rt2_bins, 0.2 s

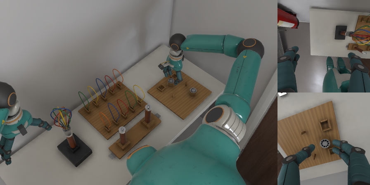R 416 -490 69, 1 0 -100, 97 -26 1, 46, tips 0 -32 146, 12 31 146, -12 31 147. L 430 209 352, 2 1 -100, 0 -100 -1, 126, tips 0 75 145, 12 -74 147, -12 -74 147. Base. Camera -105 275 1155, 42 -43 -80, -72 -70 0

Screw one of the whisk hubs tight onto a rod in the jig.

0 129 128 116 128 128 128 162 128 128 128 128 128 128 128 128 128 128 128 128 128 128 128 0 128 128 128 128 128 128 128 128 128 128 128 128
